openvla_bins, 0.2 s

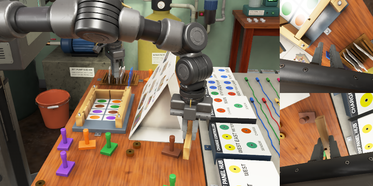R 145 122 866, 2 89 46, 97 10 -24, 15. L -109 -86 1312, 2 89 45, -42 -41 81, 18. Base. Camera 624, -2 -89 -45

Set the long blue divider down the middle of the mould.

128 128 128 128 128 128 1 140 117 150 127 85 106 41 128 128 128
